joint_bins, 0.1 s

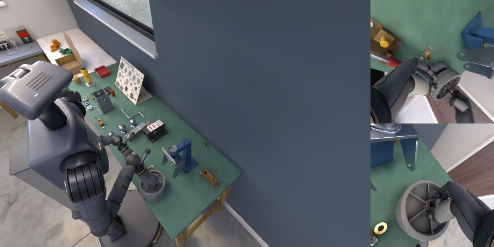R joints -15 6 -44 113 -36 -105 99, 275 -97 105, -6 10 -99, 46 -88 -12, 15, tips 17 26 124, 15 68 125, 7 45 62, -10 43 56, -22 42 51. L joints -34 12 -9 107 64 -52 75, 259 46 114, 17 -99 0, -26 -5 97, 3, tips 15 -38 125, 24 -56 125, 6 -56 125, -10 -40 66, -21 -39 60. Torso joints 907. Base. Camera 235 -603 1178, 32 57 -76, 86 -50 -2

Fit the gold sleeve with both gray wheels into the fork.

128 128 141 134 144 127 123 1 128 128 128 128 128 128 128 128 128 128 128 128 128 128 128 128 128 128 128 128 128 128 10 128 128 128 128 128 128 128 128 128 128 128 128 128 128 128 128 128 128 128
